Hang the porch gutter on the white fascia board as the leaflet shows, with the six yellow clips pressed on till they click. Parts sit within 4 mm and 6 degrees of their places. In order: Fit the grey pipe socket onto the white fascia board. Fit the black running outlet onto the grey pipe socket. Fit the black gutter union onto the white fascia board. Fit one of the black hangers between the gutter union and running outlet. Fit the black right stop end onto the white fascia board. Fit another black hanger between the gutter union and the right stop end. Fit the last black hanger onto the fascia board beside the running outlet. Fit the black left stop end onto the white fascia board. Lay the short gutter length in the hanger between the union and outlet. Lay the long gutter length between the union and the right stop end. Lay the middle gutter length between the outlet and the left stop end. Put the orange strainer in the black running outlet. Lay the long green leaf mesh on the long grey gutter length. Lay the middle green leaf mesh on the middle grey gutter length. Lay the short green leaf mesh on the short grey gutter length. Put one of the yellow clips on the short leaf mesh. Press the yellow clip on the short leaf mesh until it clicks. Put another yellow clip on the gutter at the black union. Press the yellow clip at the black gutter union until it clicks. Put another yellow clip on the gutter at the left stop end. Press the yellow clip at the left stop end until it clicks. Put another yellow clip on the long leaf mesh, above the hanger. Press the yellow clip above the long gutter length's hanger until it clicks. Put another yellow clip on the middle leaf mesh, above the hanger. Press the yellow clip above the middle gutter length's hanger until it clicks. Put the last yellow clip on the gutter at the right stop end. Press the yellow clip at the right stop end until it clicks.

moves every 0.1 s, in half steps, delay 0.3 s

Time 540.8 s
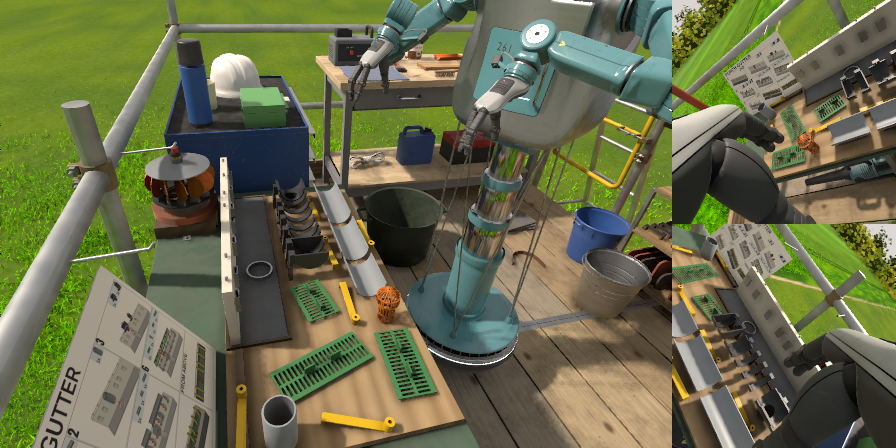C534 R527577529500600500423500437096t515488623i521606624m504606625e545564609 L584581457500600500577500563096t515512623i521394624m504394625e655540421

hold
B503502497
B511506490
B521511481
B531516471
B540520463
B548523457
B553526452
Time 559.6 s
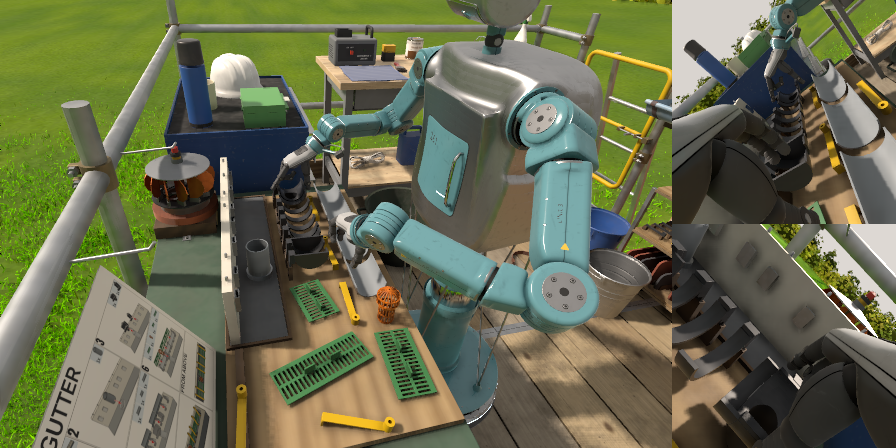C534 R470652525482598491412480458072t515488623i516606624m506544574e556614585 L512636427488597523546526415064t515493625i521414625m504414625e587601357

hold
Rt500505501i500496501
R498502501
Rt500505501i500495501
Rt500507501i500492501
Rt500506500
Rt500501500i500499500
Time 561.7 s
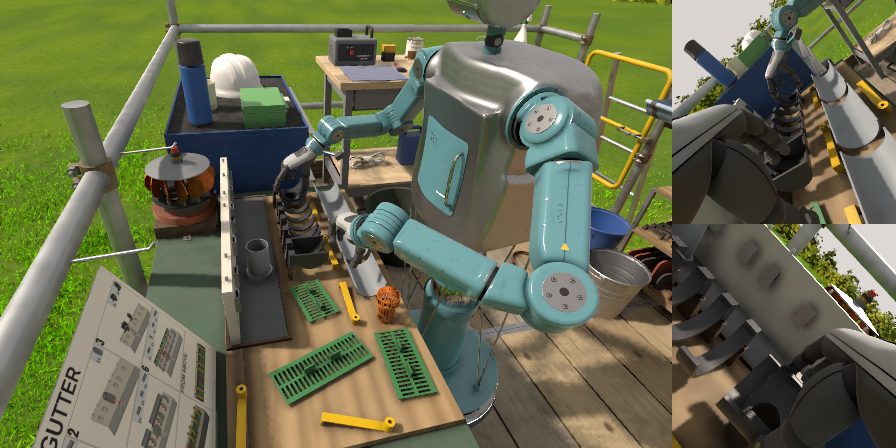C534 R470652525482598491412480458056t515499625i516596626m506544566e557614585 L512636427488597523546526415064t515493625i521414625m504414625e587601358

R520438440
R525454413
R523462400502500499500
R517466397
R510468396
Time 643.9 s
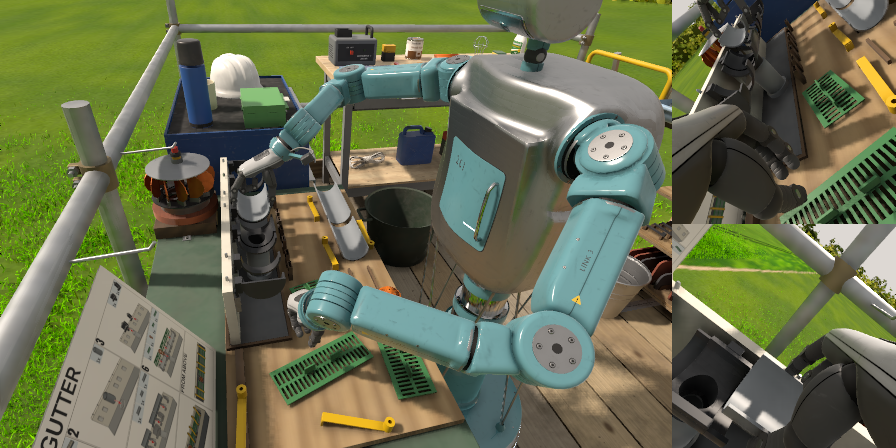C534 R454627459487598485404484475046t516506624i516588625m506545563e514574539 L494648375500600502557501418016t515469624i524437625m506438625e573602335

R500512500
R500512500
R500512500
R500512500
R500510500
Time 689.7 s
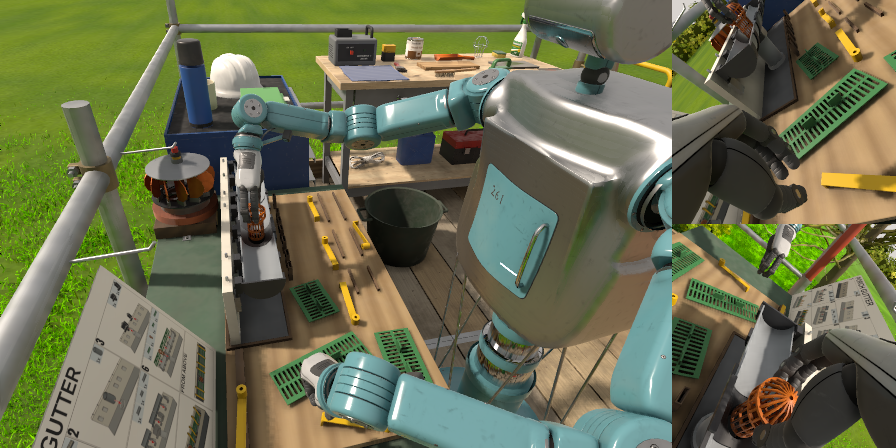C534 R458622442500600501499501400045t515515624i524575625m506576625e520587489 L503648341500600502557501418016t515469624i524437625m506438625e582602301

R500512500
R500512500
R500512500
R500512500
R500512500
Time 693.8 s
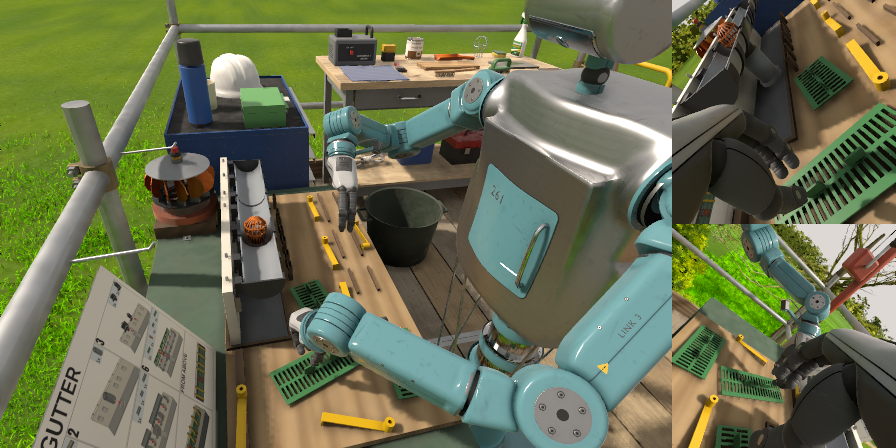C534 R511618431500597475499475403057t515510625i524583625m507583625e551605515 L495654370500600501556501417018t515470624i524436625m506437625e570607318

L501538502
L500536500
L500532500
L500524500
L500514500
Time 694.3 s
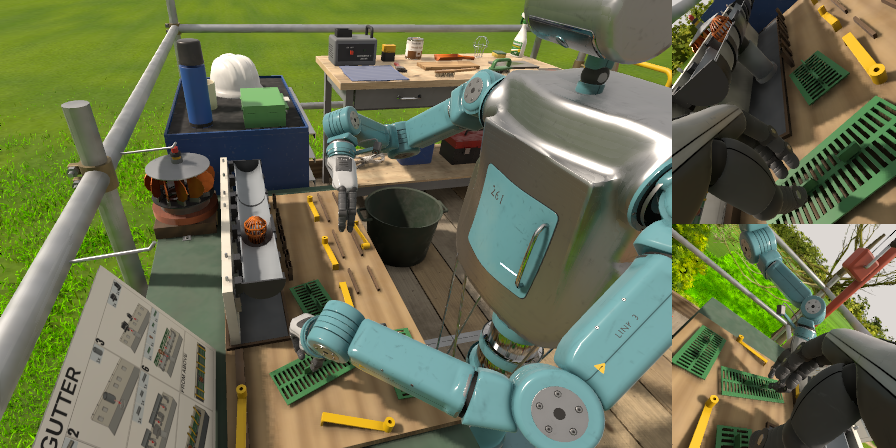C534 R511618431500597475499475403057t515510625i524583625m507583625e551606515 L495659370500600501556501417018t515470624i524436625m506437625e571608319

hold
hold
hold
Lt500495500i500505500m500505500
L499502498
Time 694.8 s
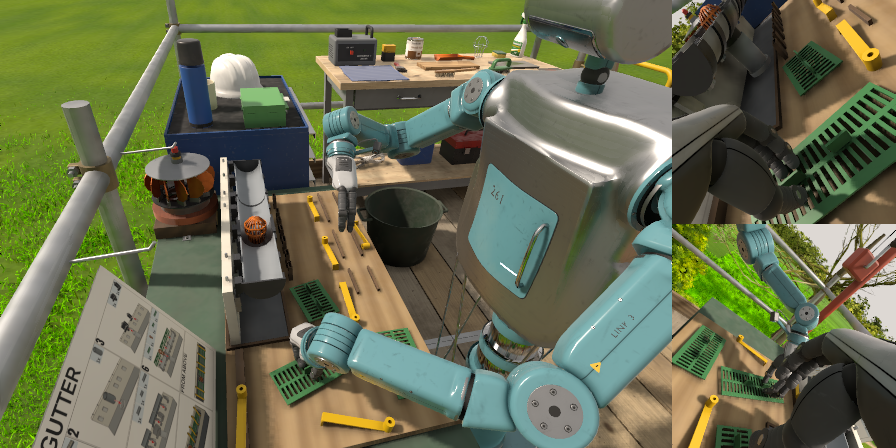C534 R511618431500597475499475403057t515510625i524583625m507583625e551606515 L495664370500600501556501417018t515470624i524436625m506437625e571610321

Lt500495500i500506500m500505500
Lt500495500i500506500m500505500
Lt500495500i500506500m500505500
Lt500495500i500506500m500505500
Lt500495500i500502500m500505500
Lt500497499i499503499m500502499
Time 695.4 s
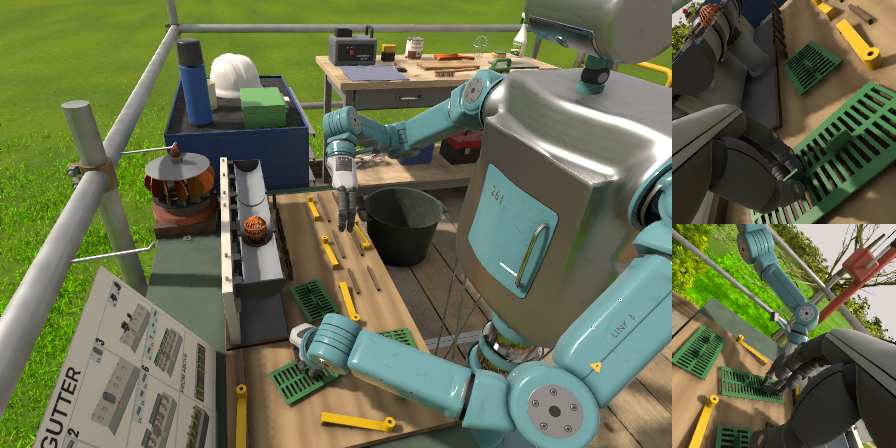C534 R511618431500597475499475403057t515510625i524583625m507583625e551606515 L495664370500600501556501417005t515463625i524444626m506444626e571610321

Lt501492497i499505498m500503498
Lt502487495i498507497m499505496
Lt502487495
Lt501486495i498508497m499507497
hold
L501488502498498501500
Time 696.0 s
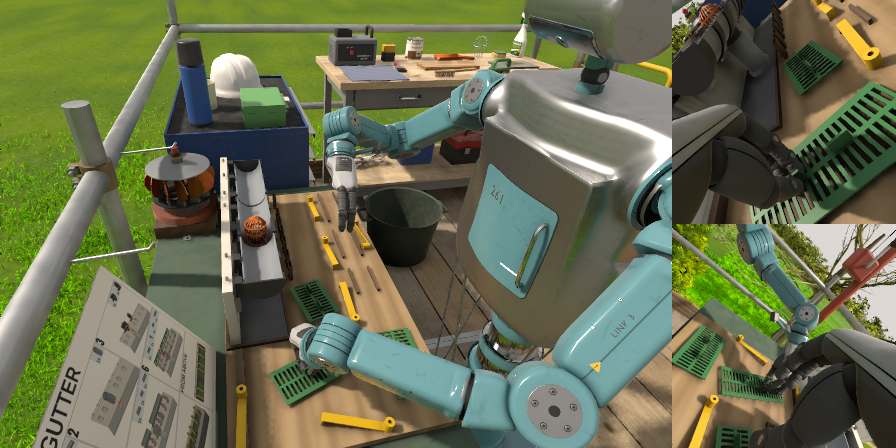C534 R511618431500597475499475403057t515510625i524583625m507583625e551606515 L495664370500600501556501417000t515461624i524447626m506447625e571610321

L501466502498490501500
L502442504500480500500
L504428509500470500500
L507422514500464500500
L509422520500462500500
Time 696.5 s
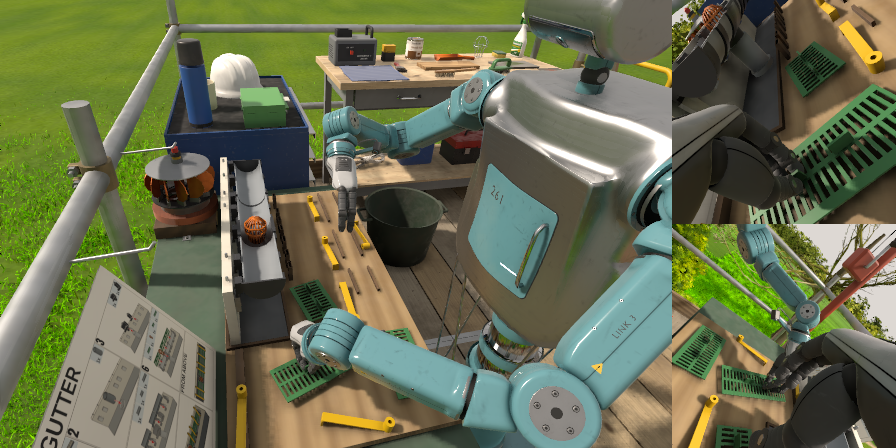C534 R511618431500597475499475403057t515510625i524583625m507583625e551606515 L495661370500600500559500419000t515460624i524447626m506447625e572609320

L508424523500462500500
L506424526500462500500
L500424529502460499500
L496424529502460499500
L487428528500462500500
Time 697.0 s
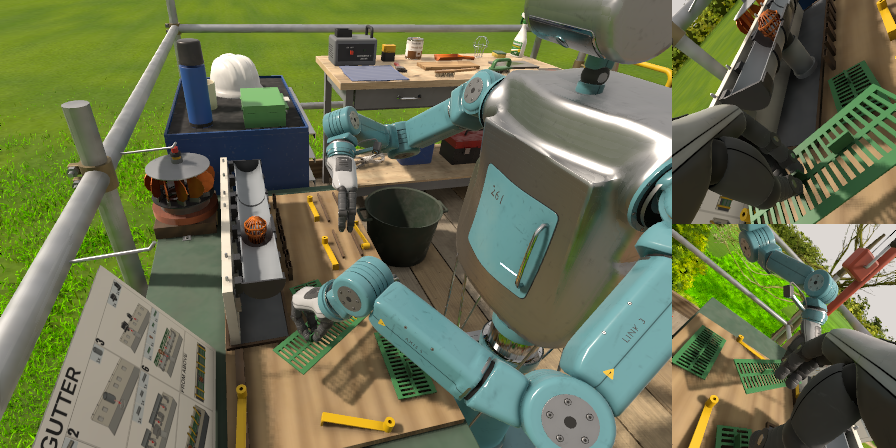C534 R511618431500597475499475403057t515510625i524583625m507583625e551606515 L497642374499600500581500441000t515460624i524447626m506447625e572608317

L476430529500462500500
L465436528499462498500e446460550
L452444525499462498500
L441454519500462500500
L433466517500462500500
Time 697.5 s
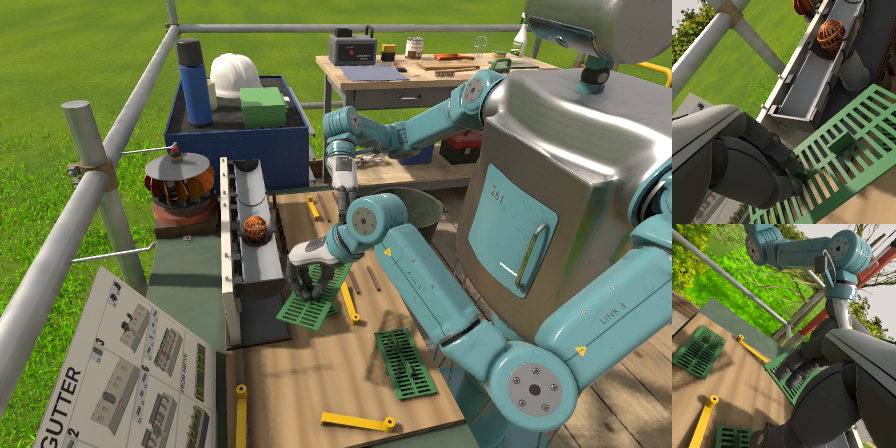C534 R511618431500597475499475403057t515510625i524583625m507583625e551606515 L494622381499600500596501473000t515460624i524448626m506447625e563604326

L432484515498464501500e463452553
L439508511498468501500e472452538
L454524506499472503500e482464522
L477532502501478502500e491478509
L492526502501486502500e496492502
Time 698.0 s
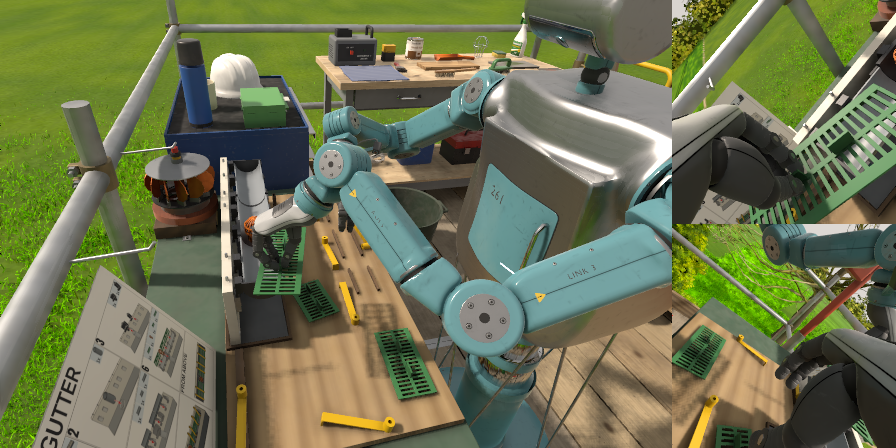C534 R511618431500597475499475403057t515510625i524583625m507583625e551606515 L479611387501600499600499508000t515460624i524448626m506447625e551591341

L497512499
L499504498
hold
hold
hold
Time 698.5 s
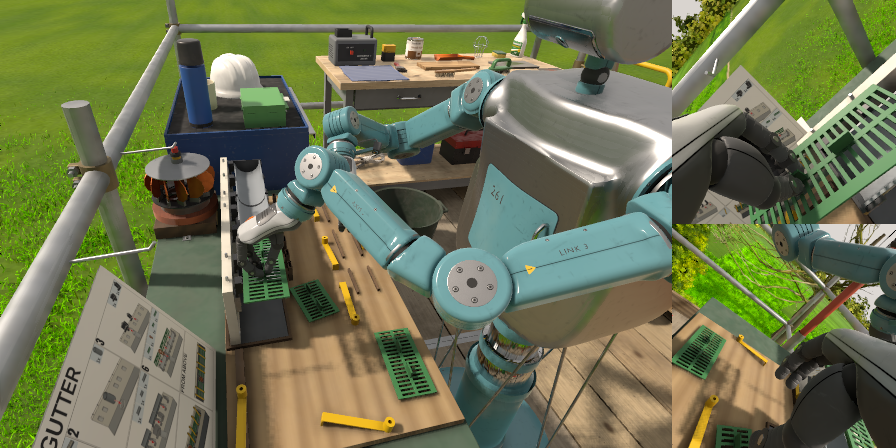C534 R511618431500597475499475403057t515510625i524583625m507583625e551606515 L473617388500600499597500525000t515460624i524448626m506447625e548586344

B500495500
B500487500
B500478500
B500470500
B499462500
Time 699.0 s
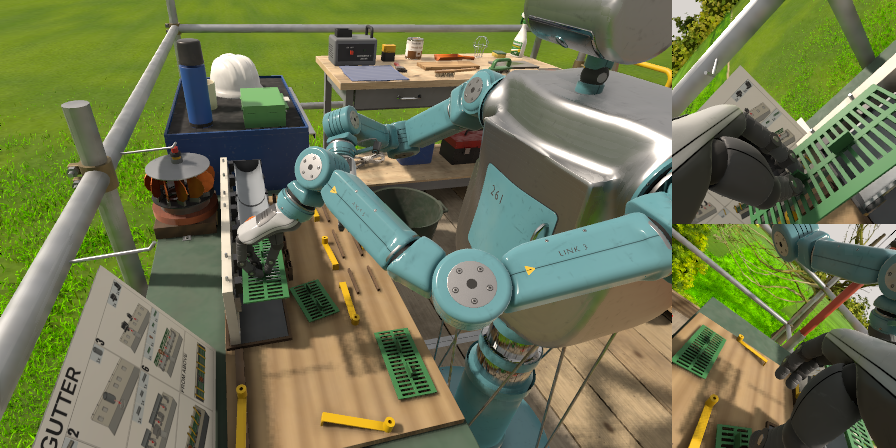C534 R510618431500597475499475403057t515510625i524583625m507583625e550606516 L472617388500600500597500525000t515460624i524448626m506447625e548586345

B499454500
B499448500
B499443500
B500439500
B500435500
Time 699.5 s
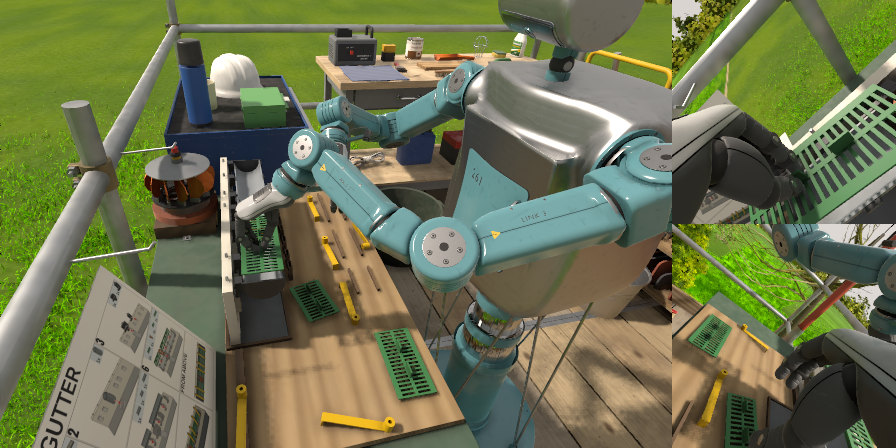C534 R505618452500597475499475403057t515510625i524583625m507583625e546606534 L467617409500600500597500525000t515460624i524448626m506447625e543586362

B499433500
B499433500
B499434500
B499435500
B499437500
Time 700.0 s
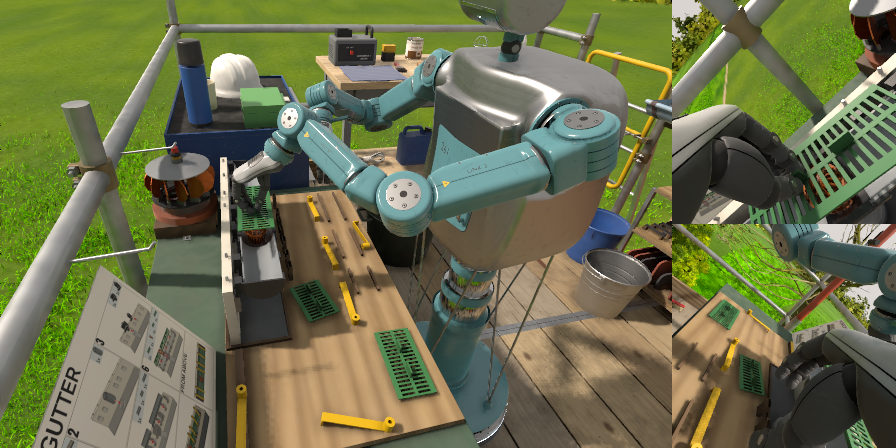C534 R496618487500597475499475403057t515510625i524583625m507583625e537606567 L458617444500600499597500525000t515460624i524448626m506447625e535586396

B499441499
B500446499
B500453500
B499460501
B499467500
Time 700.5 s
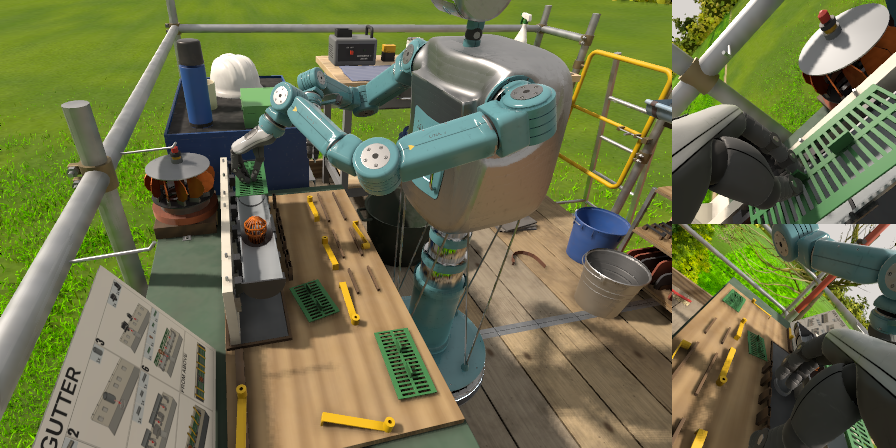C534 R487618521500597474499474403057t515510625i524583625m507583625e528606602 L449617478500600499597500524000t515460624i524448626m506447625e526586431

B500474500
B500483500
B500492500
hold
hold
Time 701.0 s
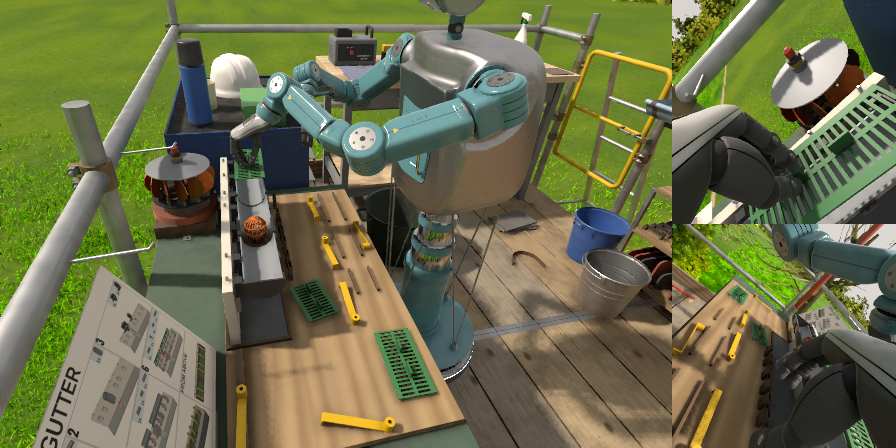C534 R482618540500597474499474403057t515510625i524583625m507583625e523606623 L444617497500600499597500525000t515460624i524448626m506447625e520586452

hold
hold
hold
hold
Rt500504500i500496500m500496500 L499514498e499498494
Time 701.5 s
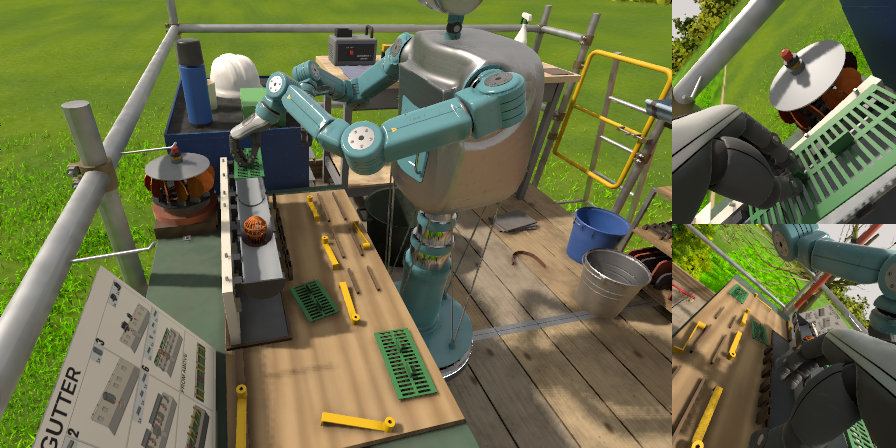C534 R482618540500597475499475403057t515510625i524583625m507583625e522606625 L444617497500600499597500525000t515460624i524448626m506447625e520586453

Rt500510500i500490500m500491500 L499528498e501498488
Rt500502500i500499500m500499500 L499530498502498499500e501498488
Rt500506500i499498500m500498500 L502522499e501498493
Rt500503500i500496500m500496500 L500512500
Rt500504500i500495500m500495500 L500504500
Rt500505500i500495500m500495500
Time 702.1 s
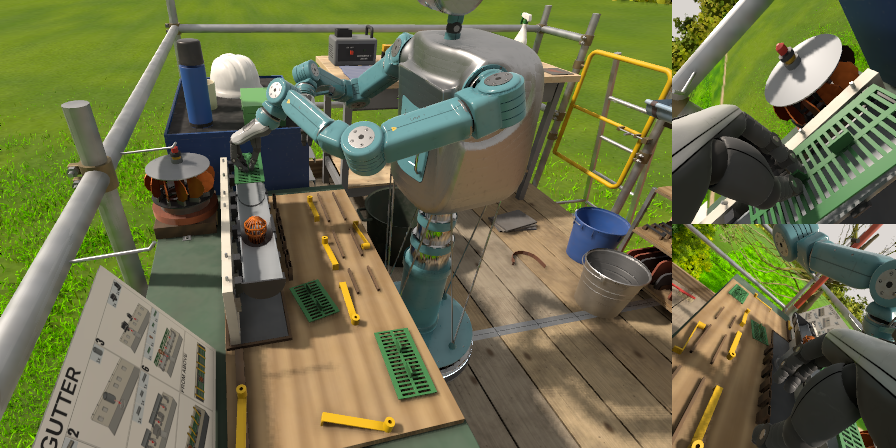C534 R482618540500597475499475403045t515516625i524576625m507577625e522606625 L444622497500600500597500525000t515460624i524448626m506447625e520585452

Rt500503500i500499500m500499500
Rt500507499i500497500m500497500
Rt500501500i500499500m500499500 L500502500501500497500
Rt500505499i500497500m500497500 L499506498506498493500e496488500
Rt499499500i500499500m500499500 L497510499508496489500
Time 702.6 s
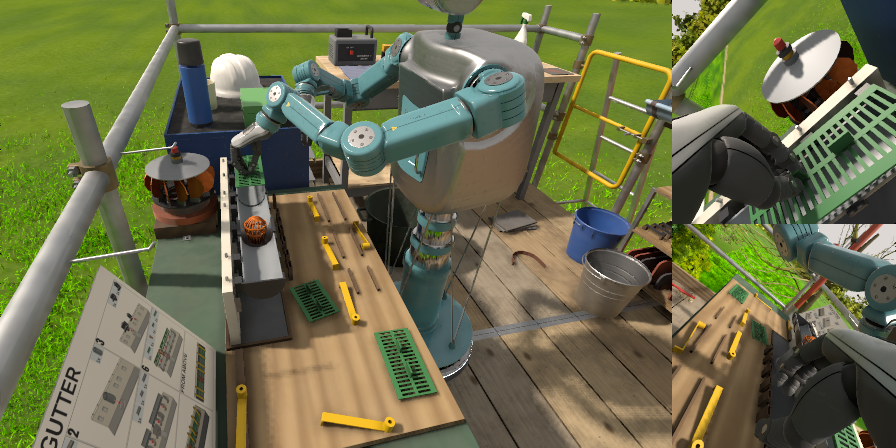C534 R482618540500597475499475403036t516521625i524572625m507573625e523605625 L444623497500600500597500525000t515460624i524448626m506447625e520585452

Ri500501500 L499510498e495488498
Ri500501500 L500512500e496492497
L499512498e498496496
Rt500499500 L500510500e499498498
L497508499e497496499
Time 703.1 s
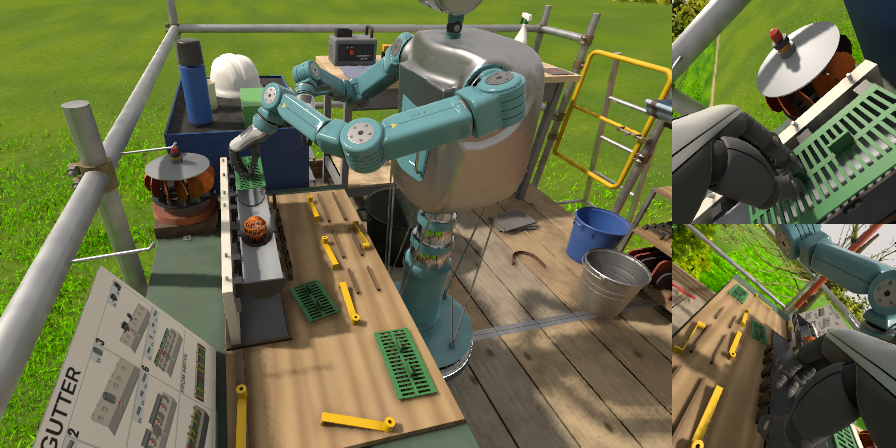C534 R482618540500597475499475403031t515524624i524570625m506570625e523606625 L444625497506600504596494527000t515460624i524448626m506447625e519583452

L495504498e497494499
L497504499497500508500e503502492
L504506503496500515500
L505508502497500512500
L502506499
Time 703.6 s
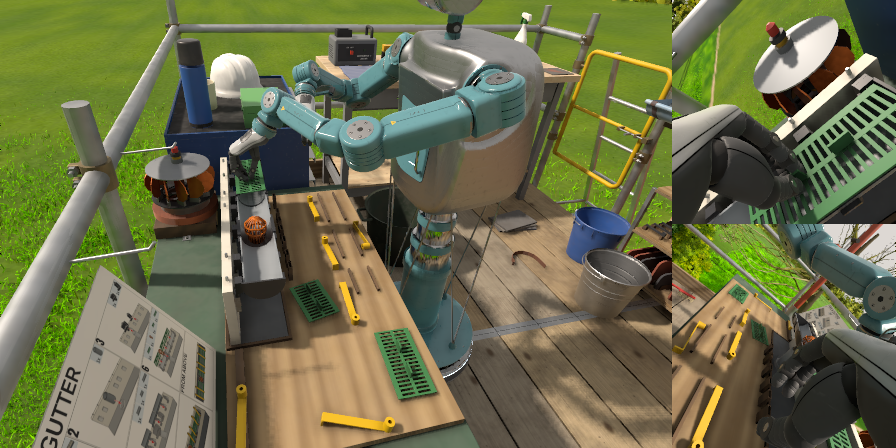C534 R482618540500597475499475403033t515523624i524571625m506570625e522606625 L443627497506600504596494527000t515460624i524448626m506447625e519582451

L502506499
hold
L500502500500500500500
hold
Lt501488495m500505497
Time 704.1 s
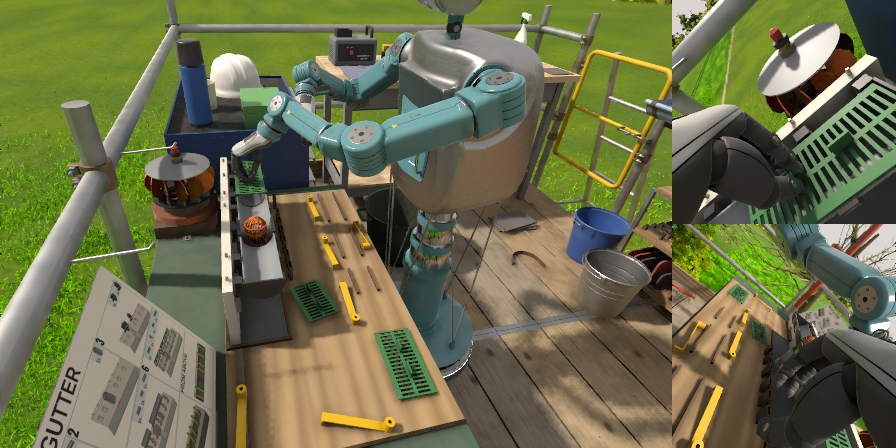C534 R482618540500597475499475403033t515523624i524571625m506570625e522606625 L444629497498600502596502527000t515460624i524448626m506447625e520584449

R510502480503500501500 Lt501494498i499503499m500502499
R526506452507500501500 Lt500501500i500499500m500499500
R537510425509500500500
R541510405512500501500 Lt500501500i500498500m500498500
R539512395513500500500 Lt500502500i500497500m500498500
R537516392513500500500 Lt500504500i500495500m500496500
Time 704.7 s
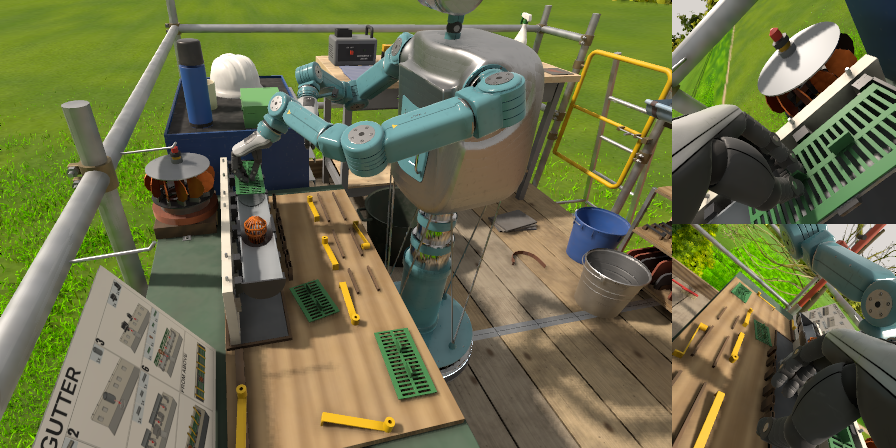C534 R486619534500598478499478402033t515523624i524571625m506570625e521607622 L444629497498600502596502527000t515462625i524447626m506446625e520584449

R540518393512500501500e470526390 Lt500509500i501489500m500491500
R546520396512500501500e483524389 Lt501510499i500488499
R554524404512502501500 Lt501509499i500490499m500493500
R561526409512502501500 Lt501504500i499496500
R571530417512500501500 Lt500499501i500501501m501497501
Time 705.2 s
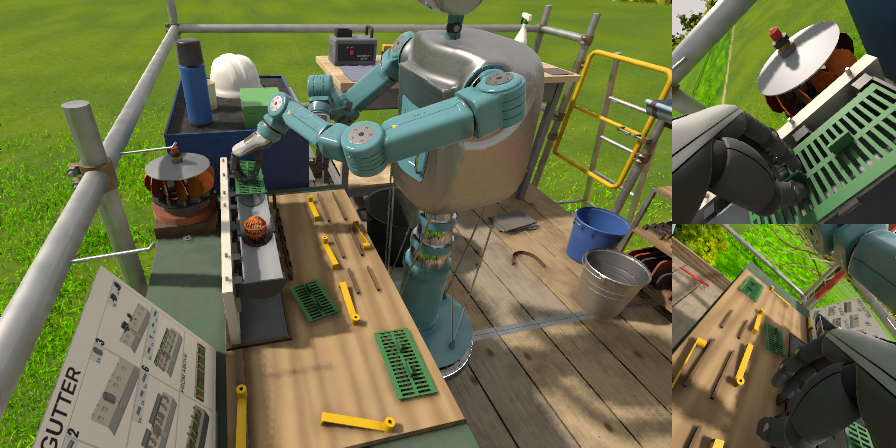C534 R496623506499599490499490401033t515523624i524571625m506570625e510613598 L444629497498600502596502527013t515467624i524440625m506440625e520584449

R578534426512500501500 Lt500497501i500503501
R582542435513500500500 Lt500499500i500501500m501497501
R585546442513500500500 Lt500494499i500502500m500502500
R568542457510500502500 Lt501490498i499504499m499506499
R536524478 Lt501487497i499505499m499507498
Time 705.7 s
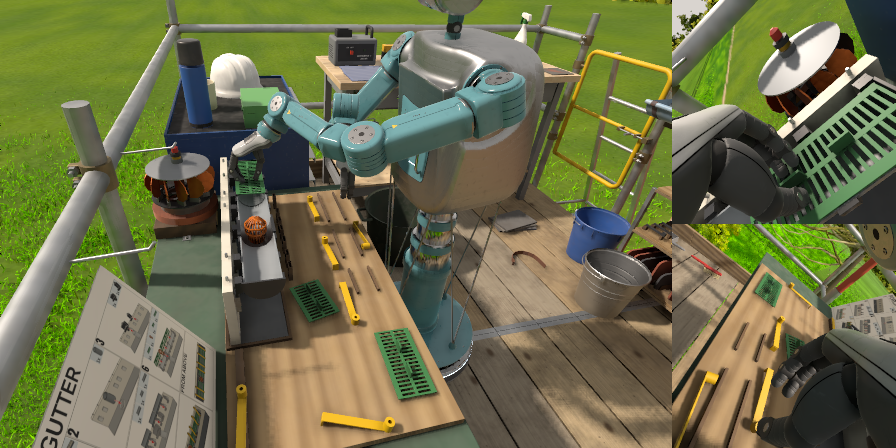C534 R514632484499600502499502400033t515523624i524571625m506570625e511617572 L444629497498600502596502527021t515471625i524435625m507435625e520584449

Lt499503500i500501500m500499500
R500502500 Lt499507502i501498501
L500500500t499509502
Lt500503501m500499501
hold
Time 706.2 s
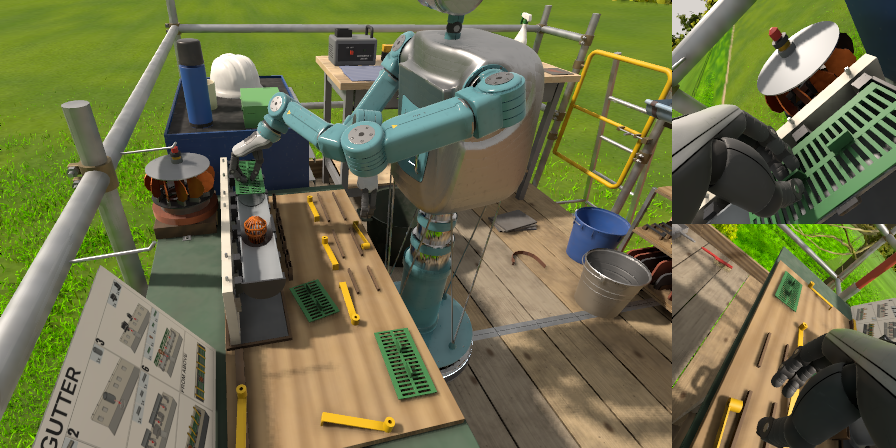C534 R526639477498600508498508400033t515523624i524571625m506570625e517620561 L444629497498600502596502527011t516465623i523439625m506439624e520584449

Lt500501500i500498500
Lt500501500
L500500500t500499500
L500498500t500499500i500501500
L500482500i500501500
L500460500
L514444482
L533436458
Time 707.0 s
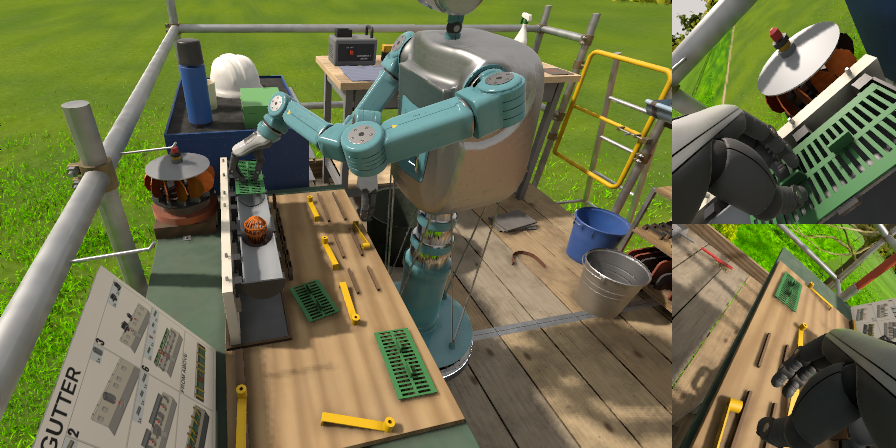C534 R526639477498600508499508400033t515523624i524571625m506570625e517620561 L444629497498600502596502527018t515470624i524436625m506437625e520584449

R500500500 L552452433e521490415
L565476418500502500500e535500401
L571498411499502498500e549510399
L572508410e558514404
L572514410e565512409
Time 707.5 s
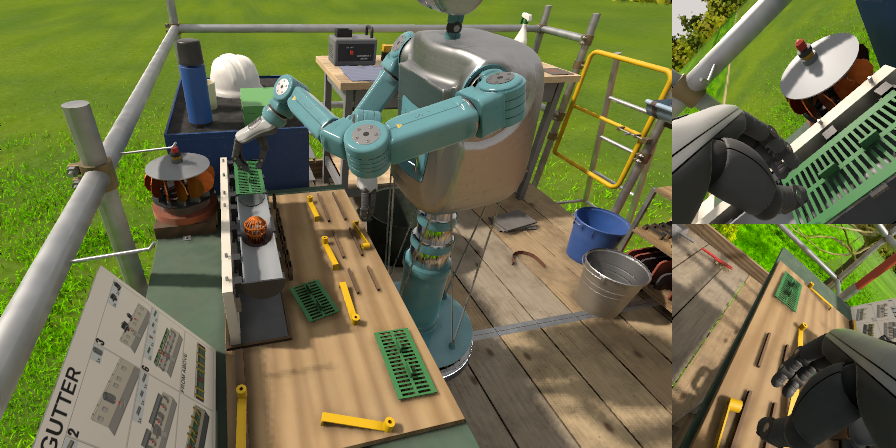C534 R526639477498600508499507400033t515523624i524571625m506570625e517620562 L450616489497600502596502527018t515469624i524437625m506437625e521581438

L571516411
L571520411499502498500
L571522411
L571524411
L570524414
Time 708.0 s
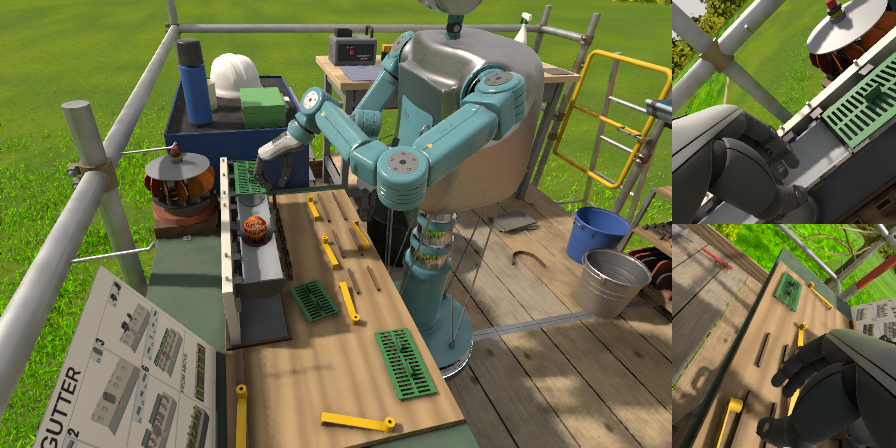C534 R526639477498600508499508400033t515523624i524571625m506570625e517620562 L469617466497600502596502526018t515469624i524437625m506437625e537584413

L570526414498500496500e602478440
L568526415
L549518439
L521508474
hold
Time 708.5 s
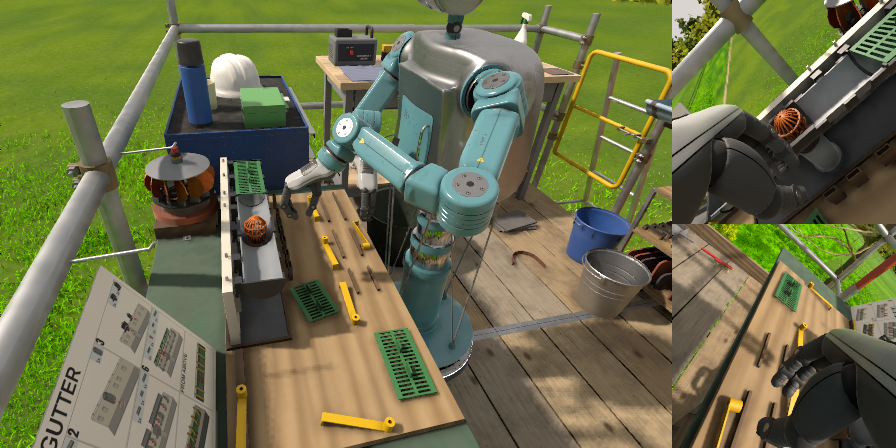C534 R526639477498600508499507400033t515523624i524571625m506570625e517620562 L487623442498600501597502525018t515469624i524437625m506437625e563582394

hold
L500500500
hold
L500500500500502500500e504518505
Le508542512
